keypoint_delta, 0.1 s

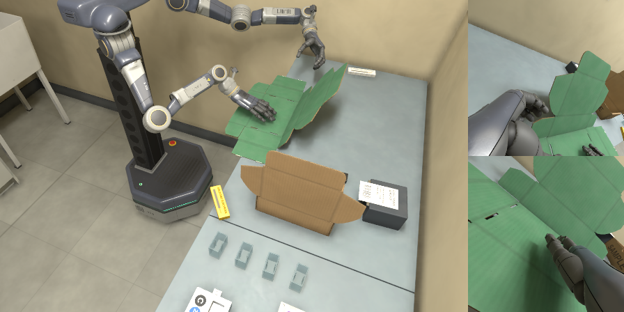R 80 923 1049, 19 98 -9, 90 -21 -38, 25, tips 55 104 75, 27 143 96, 5 143 112, -18 145 97, -39 121 88. L 311 759 1230, -55 35 -76, -83 -20 51, 68, tips 15 -6 125, 21 -89 125, 4 -91 125, -12 -90 121, -28 -91 108. Base. Camera 1783, 0 74 67, 100 0 0

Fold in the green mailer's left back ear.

R502507498503498500477507511i500500500m500483511r500500500l500502497 L503481484512558532501553536t500498500i500501500m500502500l500499500 B500500500
